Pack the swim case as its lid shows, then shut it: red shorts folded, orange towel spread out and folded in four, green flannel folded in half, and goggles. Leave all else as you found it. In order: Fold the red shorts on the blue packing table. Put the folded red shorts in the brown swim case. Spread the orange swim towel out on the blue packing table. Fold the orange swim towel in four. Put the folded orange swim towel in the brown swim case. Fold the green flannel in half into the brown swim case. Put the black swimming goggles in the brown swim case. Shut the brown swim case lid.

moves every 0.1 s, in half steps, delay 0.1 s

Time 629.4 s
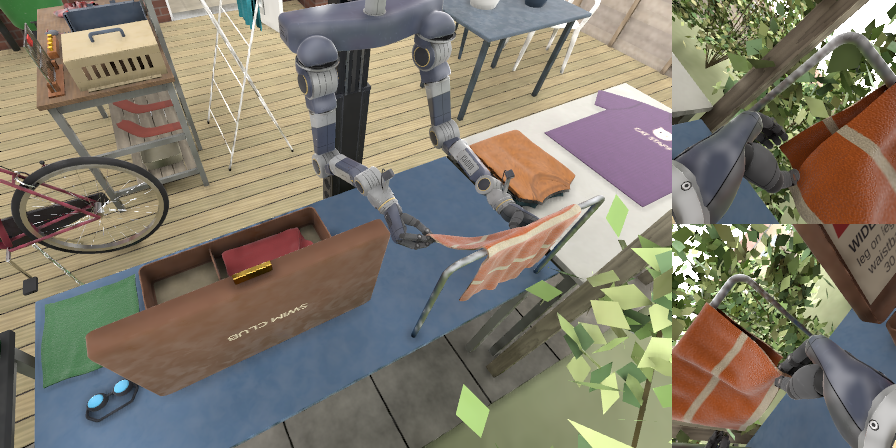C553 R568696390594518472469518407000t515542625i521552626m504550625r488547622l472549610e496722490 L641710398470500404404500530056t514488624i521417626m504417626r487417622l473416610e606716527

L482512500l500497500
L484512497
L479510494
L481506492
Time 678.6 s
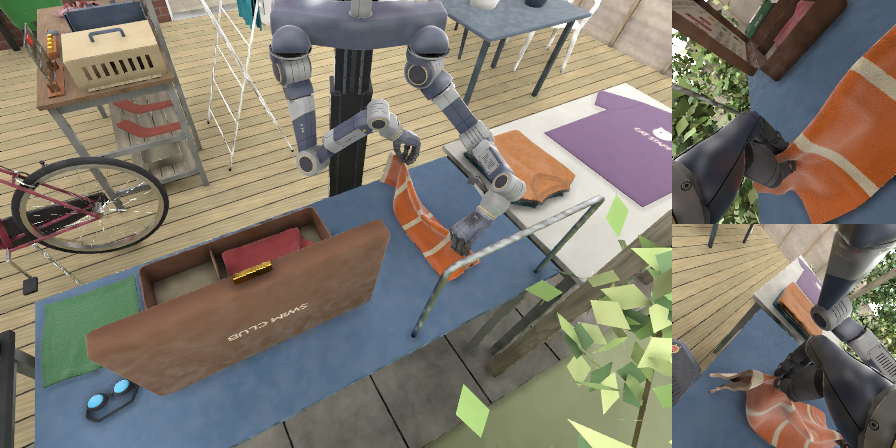C553 R562708483509599489589497546000t515539625i522553626m504552626r487547622l472549609e484713484 L599727405503599486589504546001t515471623i521455624m504456624r487453622l472451609e626693495

L504450488
L503452490
L503452493
L502452494
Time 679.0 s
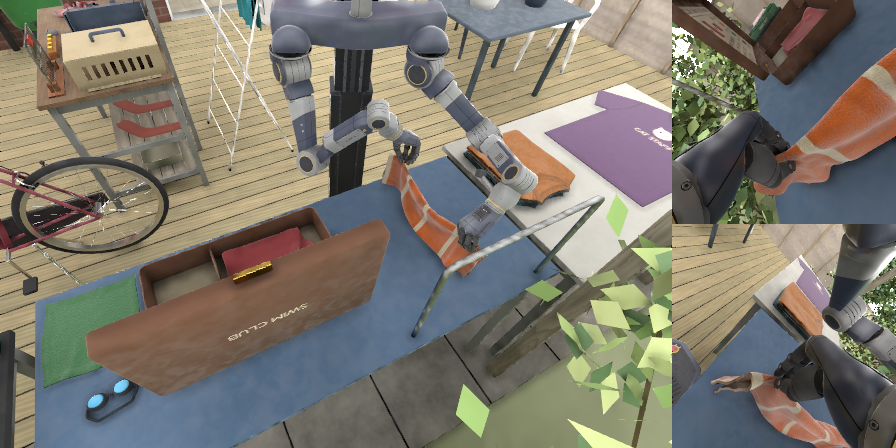C553 R562708483509599489589497546000t515539625i522553626m504552626r487547622l472549609e484713484 L601716402503599486589504546001t515471623i521455624m504456624r487453622l472451609e628687491

L501456496
L498474499
hold
hold
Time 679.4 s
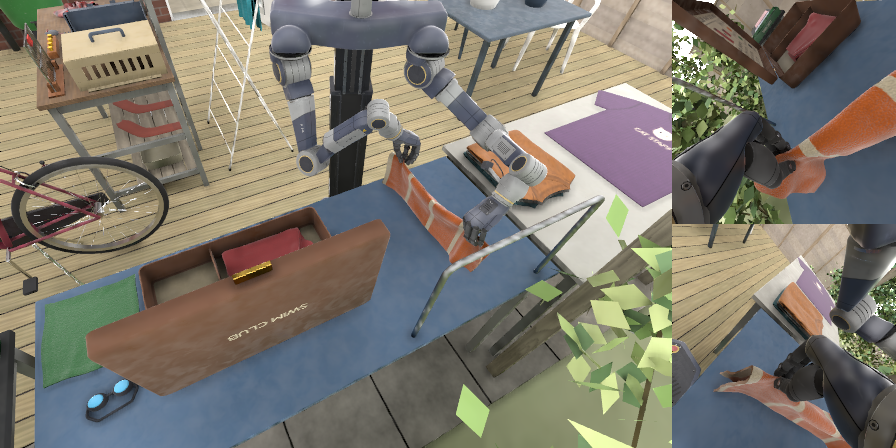C553 R562708483509599489589496546000t515539625i522553626m504552626r487547622l472549609e484713484 L601709401503599486589504546001t515471623i521455624m504456624r487453622l472451609e628685489

hold
hold
hold
hold
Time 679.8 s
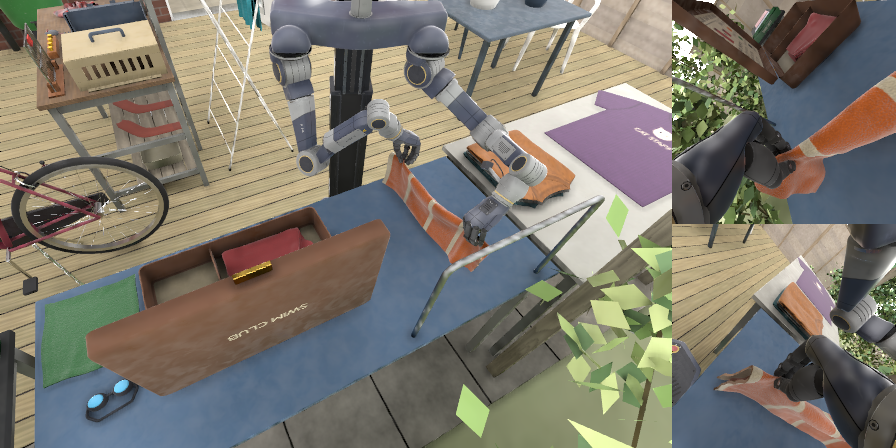C553 R562708483509599489589497546000t515539625i522553626m504552626r487547622l472549609e484713484 L601710401503599486589504546001t515471623i521455624m504456624r487453622l472451609e628685489

hold
hold
hold
hold
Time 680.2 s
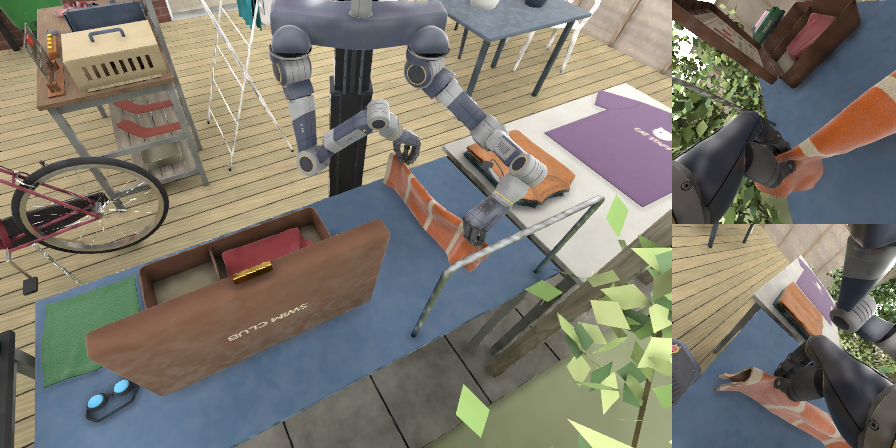C553 R562708483509599489589497546000t515539625i522553626m504552626r487547622l472549609e484713484 L601710401503599486589504546001t515471623i521455624m504456624r487453622l472451609e628685489

hold
hold
hold
R516502513 L518502512
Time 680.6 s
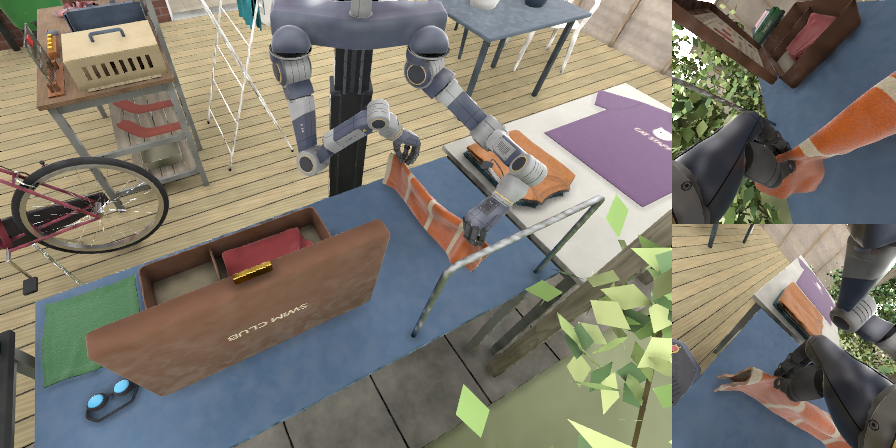C553 R562708483509599489589497546000t515539625i522553626m504552626r487547622l472549609e484713484 L601710401503599486589504546001t515471623i521455624m504455624r487453622l472451609e628685489

R534506522 L536504522e512498520
R534508522 L534506522501500498500
R521510515 L521508515
R508512506 L507512508
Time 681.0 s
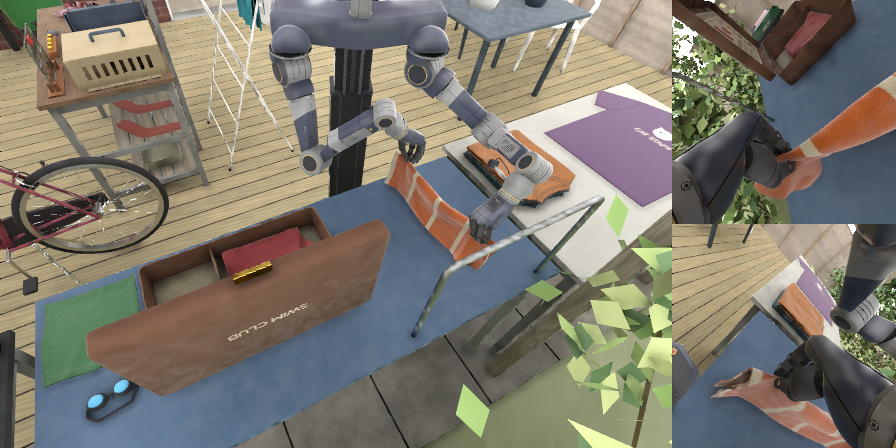C553 R568710486509599489589497546000t515539625i522553626m504552626r487546622l472549609e487712484 L608711405503599486589503546001t515471623i521455624m504455624r487453622l472451609e630685493

R497514500 L496514502
R491516498 L491516498
R488518498 L490516497
R484514495 L484514495
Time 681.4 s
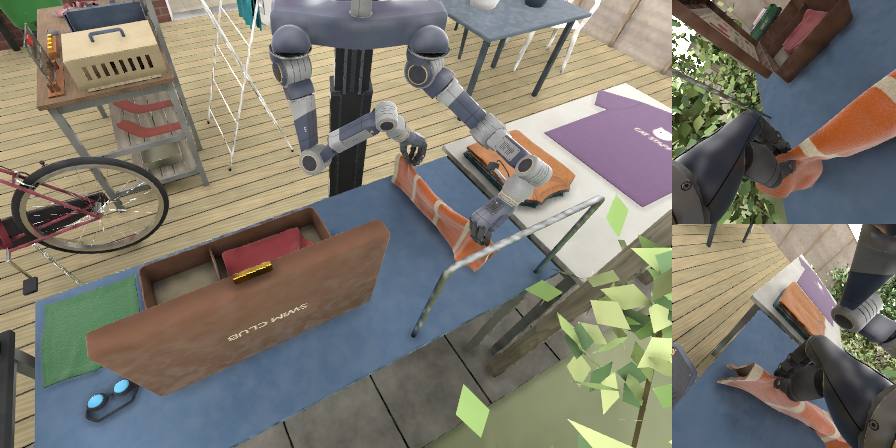C553 R568714486509599489589497546000t515539625i522553626m504552626r487546622l472549609e485714486 L608715405503599487589503546001t515471623i521455624m504455624r487453622l472451609e629687493

R476512491 L476512491
R467510486 L467510486
R460510483 L460508483
R458510482 L458508482
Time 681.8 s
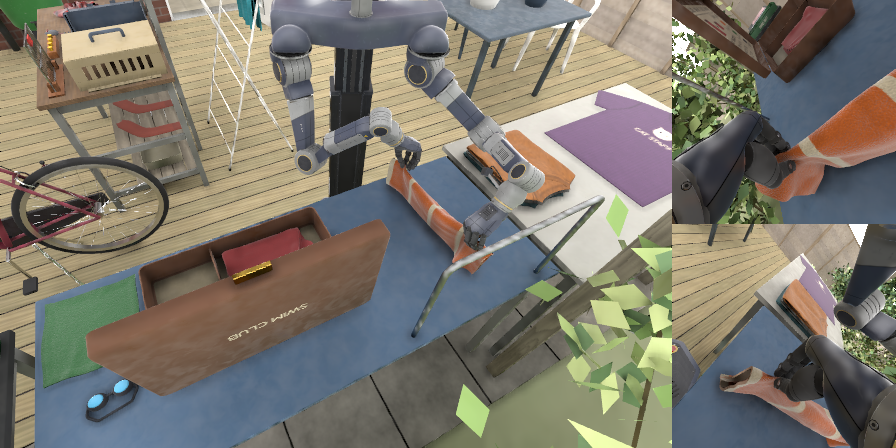C553 R563717483510599489589496546000t515539625i522553626m504552626r487546622l472549609e479717489 L602718402503599487589503546001t515471623i521455624m504455624r487453622l472451609e627688491

R457512483 L458510482
R458514482 L458514482e488500483
R458518482 L458518482
R458522482 L458520482
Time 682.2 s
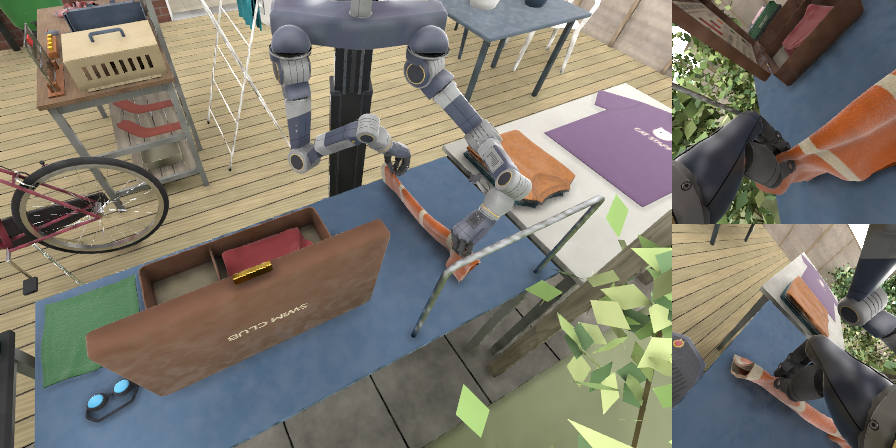C553 R554720479510599489589496546000t515539625i522553626m504552626r487546622l472549609e474719494 L593721397504599487589503546001t515471623i521455624m504455624r487453622l472451609e624688486

R457524480 L455522482
R458524482 L458524482
R460524483 L460524483
R463524485 L463524485
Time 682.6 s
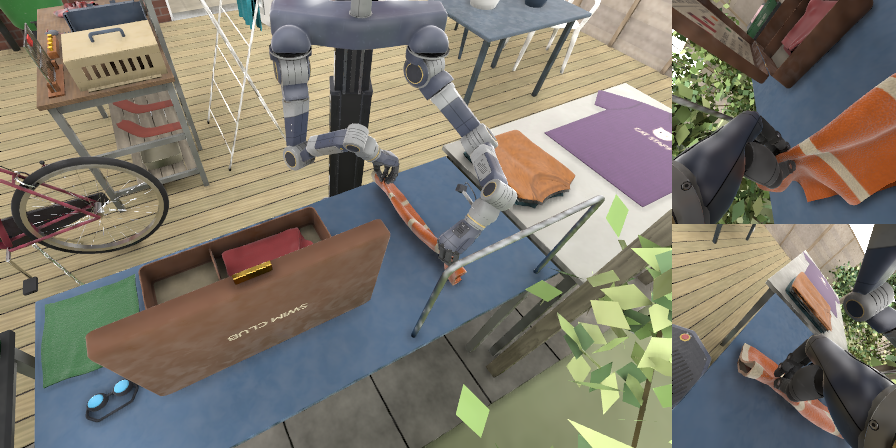C553 R545725474510599489589496546000t515539625i522553626m504552626r487546622l472549609e469722501 L584727392504599487589503546001t515471623i521455624m504455624r487453622l472451609e619690482

R466524485 L467524486
R469524485 L467524486
R469526488 L469524488
R470526489 L472524487
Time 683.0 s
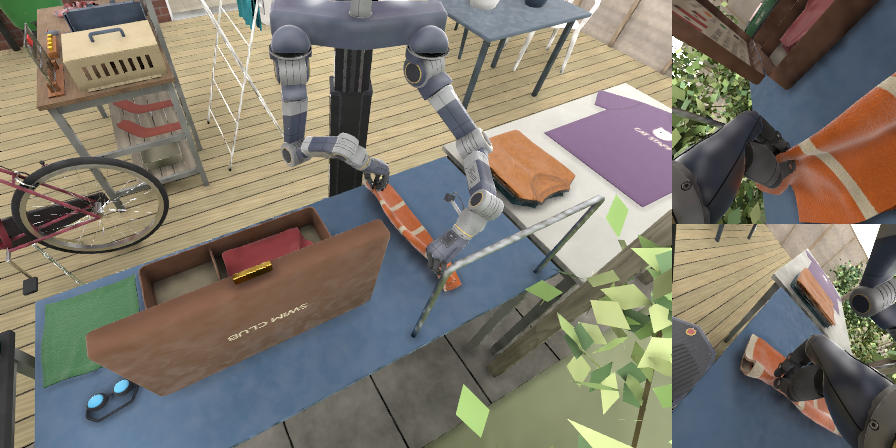C553 R537731470510599489589496546000t515539625i522553626m504552626r487546622l472549609e467723507 L577732389504599487589503546001t515471623i521455624m504455624r487453622l472451609e615691479

R472524487 L472524487
R472522487 L472522487
R472522487 L470520489e486498486
R472520487 L470516489e486496486
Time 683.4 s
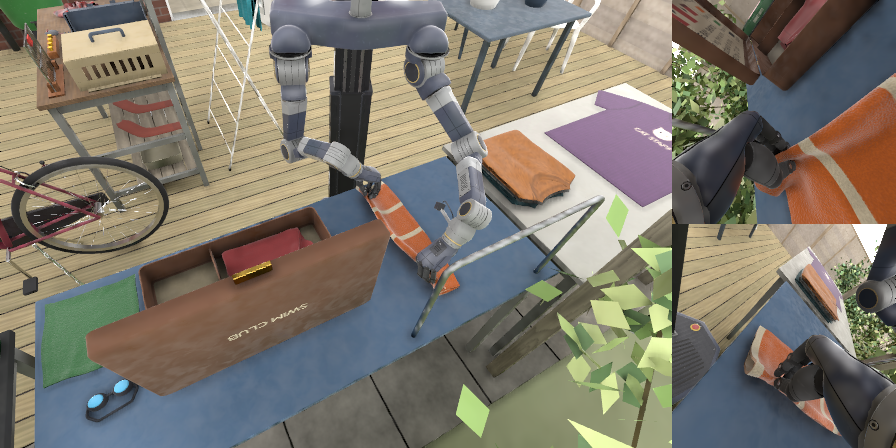C553 R531737467510599489589496546000t515539625i522553626m504552626r487546622l472549609e466723511 L571738386504599487589503546001t515471623i521455624m504455624r487453622l472451609e611691476

R472518490 L473514489
R472518490 L473514489
R473516489 L473514489
R472514487 L473512489
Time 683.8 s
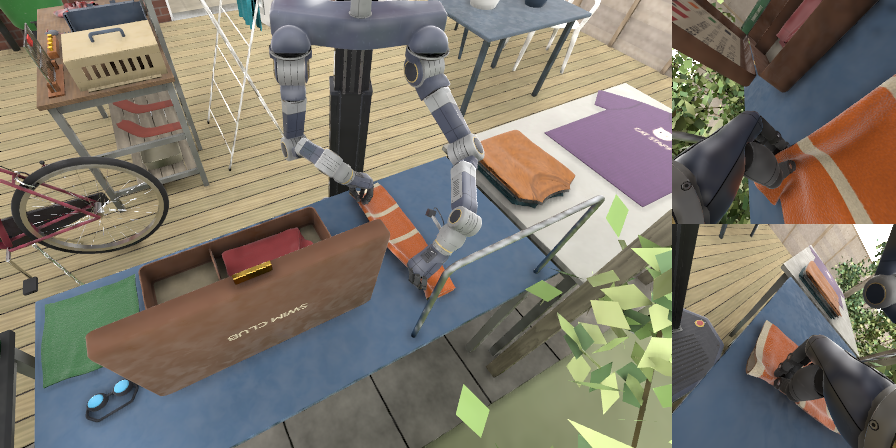C553 R525741464510599489589496546000t515539625i522553626m504552626r487546622l472549609e465724514 L565742383504599487589503546001t515471623i521455624m504455624r487453622l472451609e607691472

R473514489 L473510489
R475514490 L473508489
R476512491 L476508491
R484506495 L485504496
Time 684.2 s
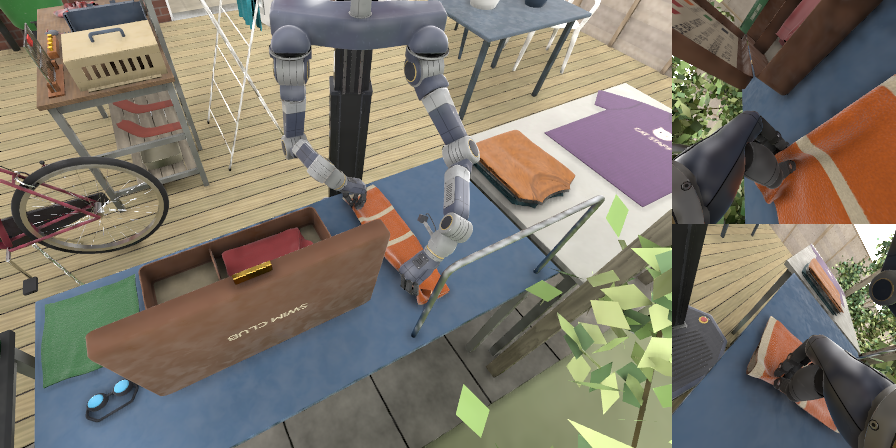C553 R520744461510599489589496546000t515539625i522553626m504552626r487546622l472549609e465724515 L559745380504599487589503546001t515471623i521455624m504455624r487453622l472451609e602691469

L494500501
hold
hold
hold
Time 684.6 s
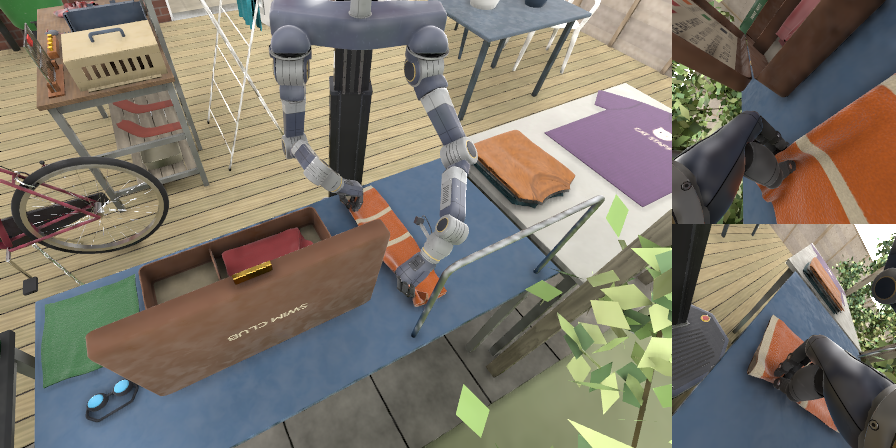C553 R518745461509599489589496546000t515539625i522553626m504552626r487546622l472549609e465724515 L558745379504599487589503546001t515471623i521455624m504455624r487453622l472451609e602691469

hold
R502500501
hold
hold
hold
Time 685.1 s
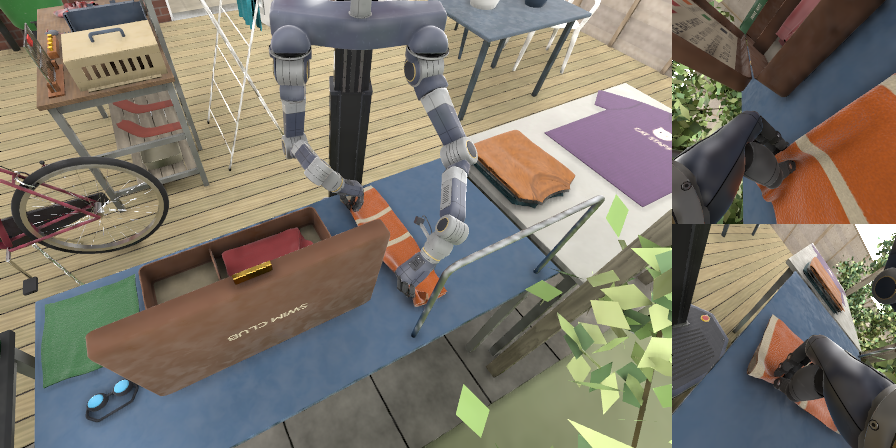C553 R519745461509599489589496546000t515539625i522553626m504552626r487546622l472549609e465724515 L558745379504599487589503546001t514471623i521455624m504455624r487453622l472451609e602691469

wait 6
R499500502t505540477i497476488m501487493r500502500l499502500 L499498502t505463484i498517490m501507495r500498500l499498500
R497500500t502520491i499493496m500500497r500508500l498509501 L497498500t503478493i500500499m500493500r499488501l498492501
Rt500492498i499513499m500511498r499523501l498520501 L496498499t501501500i500480502m499475503r499479501l498480501
R497498500t499479500i499521500m501525501r500525500l501526500 Lt500513501i500473501m498474501r500478500l501474500
R497498500t500475501i499520499m501522500r501517500l502519499 L494498501t500517502i499477500m499478499r501486499
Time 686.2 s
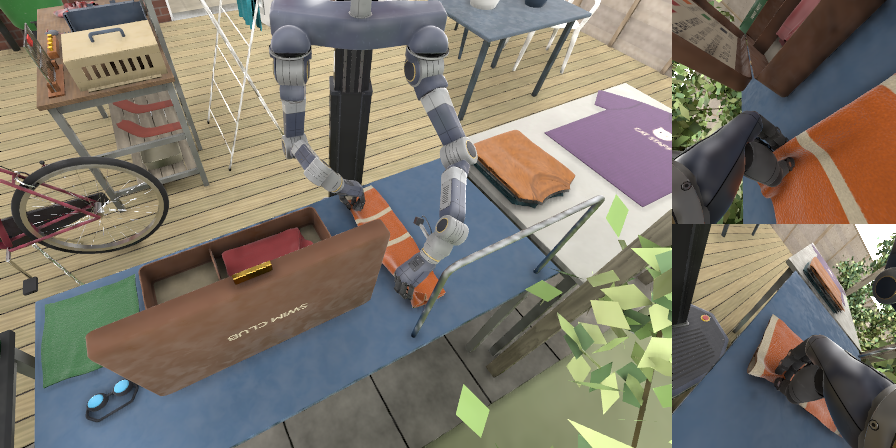C553 R518745460509599489589496546015t515533623i521563626m504563625r487566623l470567610e465724515 L558745379504599487589503546019t515470623i521438626m504434626r487434623l470433611e601690469

R497500500t500483501i500514499m501514500r501510499 L494496501497500500500t500513501i500484499m500490498r501490499
R497500500t500495500i500504499m500503499l501503499 Lt500504500i500494500m500496500l501496499
Rm500499500 L497498500i500499500
R497498500l500501500 Lt500499500
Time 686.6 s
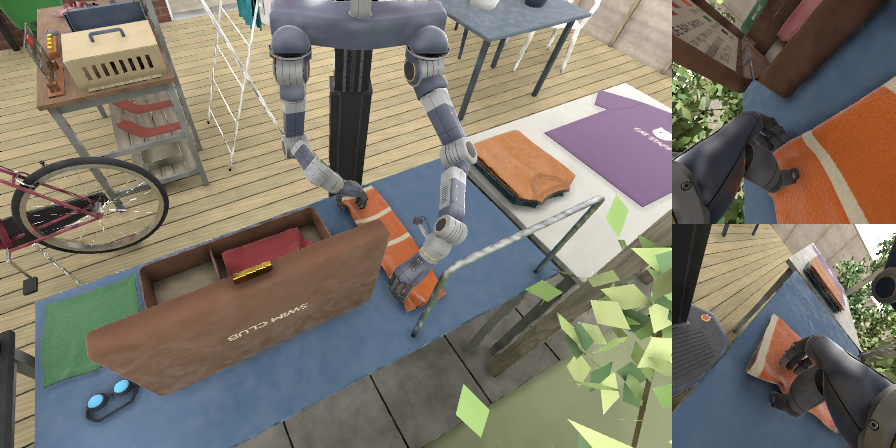C553 R518745460509599489589496546044t515517624i521576625m504576625r488576622l473577609e465724515 L557745378503599486589504546044t515483624i521424625m504424625r487424622l473422609e601691469

L494498501i500501500
R497500500 L494498501
R497498500 L496494499
R497484500 L496482499
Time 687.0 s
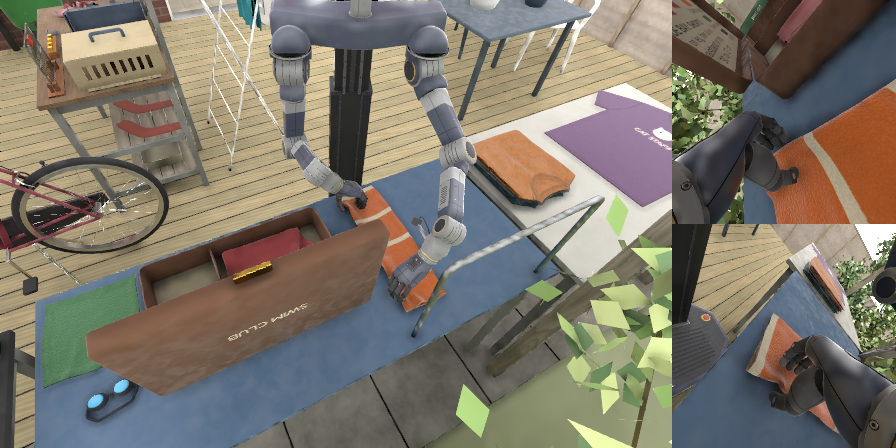C553 R517745460509599489589496546043t515518624i521575625m504576625r488576622l472578609e465724515 L556745378503599486589504546042t515482624i521425625m504424625r487424622l473422609e600690468

R498466499 L496466502
R498450499 L496448502
R498442499 L496442502e513474487
R499462502 L497462500
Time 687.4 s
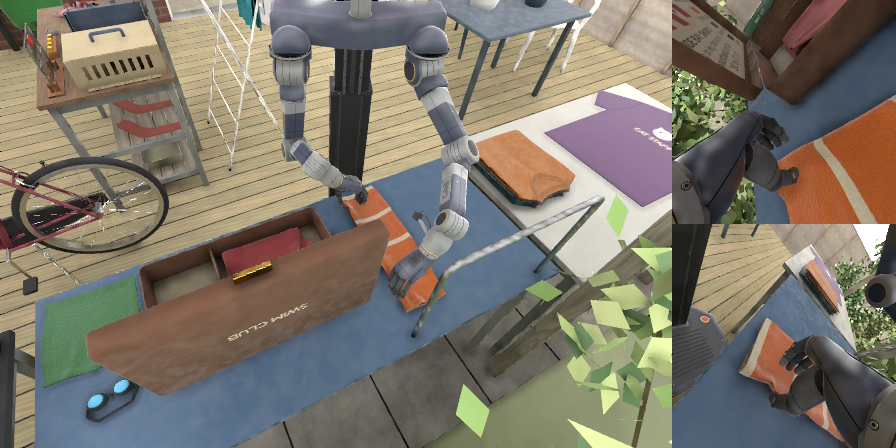C553 R517735459509599489589497546043t515518624i521575625m504576625r488576622l472578609e465723509 L555735377504599485589504546042t515482624i521425625m504424625r487424622l473422609e603687467

hold
hold
hold
R509494492500510500500t500492500i500509500m500509500r500509500l500509500 L525484523499496502500
R520490485503520500500t500484500i500517500m500517500r500516500l501514499 L552472544499492504500
